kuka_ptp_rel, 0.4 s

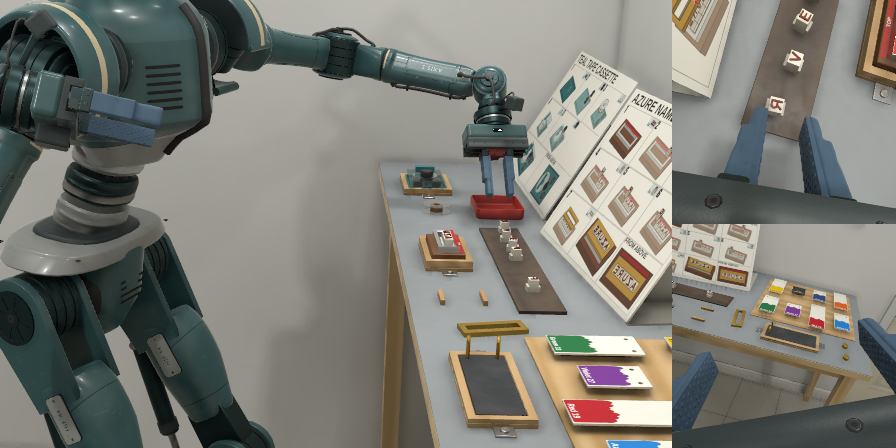R joints -8 32 73 142 -73 90 -38, 290 -345 315, 82 52 -24, 57 -72 39, 110. L joints 52 74 -57 71 -61 70 -75, 491 461 76, 29 -54 -79, -87 -49 1, 26. Torso joints 411. Base. Camera 930 -1292 554, -38 88 -29, 91 40 3

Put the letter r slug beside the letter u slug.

L: PTP_REL {A1 -0.19, A2 -0.37, A3 0.01, A4 -0.89, A5 -0.03, A6 -0.21, A7 -0.44}
